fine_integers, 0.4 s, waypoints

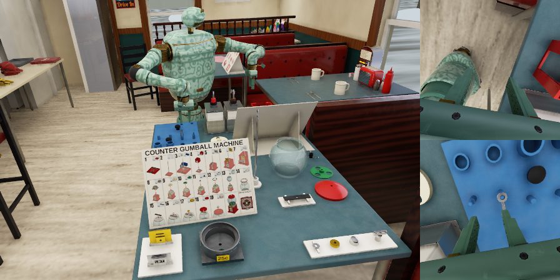R 496 -339 116, 0 1 -100, -48 -87 -1, 38. L 413 265 179, 0 0 -100, 87 -49 0, 56. Base. Camera 1827 -1095 778, -73 51 -46, 59 81 -4
49565,-33896,11582,-30301,7834,-8,3794,41310,26474,17906,-27076,-15872,-51,5578,0,0,0

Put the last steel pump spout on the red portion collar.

49295,-36921,7776,-30323,7868,-43,3794,41316,26494,17889,-27069,-15869,-50,5578,0,1,0
